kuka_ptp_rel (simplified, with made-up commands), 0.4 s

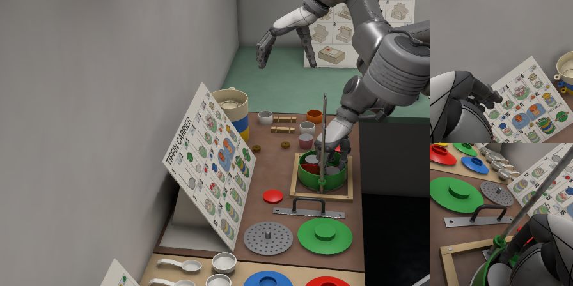R joints 59 40 -80 123 31 -60 63, 526 34 50, -4 8 -100, 73 68 3, 27, tips 14 20 134, 16 79 135, 7 47 73, -11 44 64. L joints 99 51 -69 112 73 -89 83, 650 63 396, 0 0 -100, -100 0 0, 104, tips 9 10 133, 25 -112 135, 6 -113 135, -11 -113 131. Torso joints 699. Base. Camera 539 1319 950, 21 -82 -53, -98 -20 -7

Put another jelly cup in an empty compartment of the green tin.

R: PTP_REL {A1 1.94, A2 0.76, A3 1.25, A4 1.89, A5 2.54, A6 -1.59, A7 0.33}
R: GRIP(28.8)
R: SET_index({index_x -0.1, index_y 2.6, index_z 0.1})
R: SET_middle({middle_x 0.0, middle_y 0.0, middle_z 2.6})
R: SET_ring({ring_x 0.0, ring_y -0.5, ring_z 2.6})
